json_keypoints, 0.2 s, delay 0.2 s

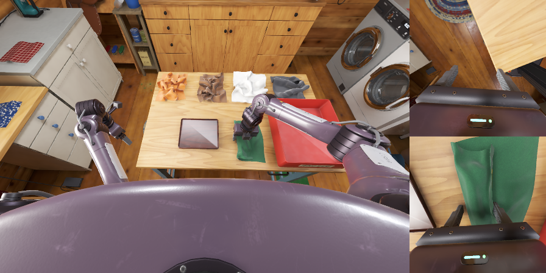R 468 -199 16, 0 0 -100, -3 -100 0, 68. L 429 394 114, -1 0 -100, -54 -84 1, 92. Base. Head 0 63. Camera 119 0 735, 45 0 -89, 0 -100 0
{"right": {"points": [468.0, -199.0, 136.5, 469.7, -154.8, 16.5, 466.7, -243.1, 16.5]}, "left": {"points": [429.7, 394.3, 234.0, 399.0, 346.7, 114.3, 459.1, 441.3, 113.7]}, "base": [0.0, 0.0, 0.000], "head": [-0.001, 1.100]}

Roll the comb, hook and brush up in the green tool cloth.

{"right": {"points": [468.2, -195.4, 136.2, 469.5, -154.2, 16.2, 466.7, -236.5, 16.2]}, "left": {"points": [429.5, 394.2, 234.1, 398.8, 346.6, 114.4, 458.8, 441.2, 113.9]}, "base": [0.0, -0.1, 0.000], "head": [0.000, 1.099]}
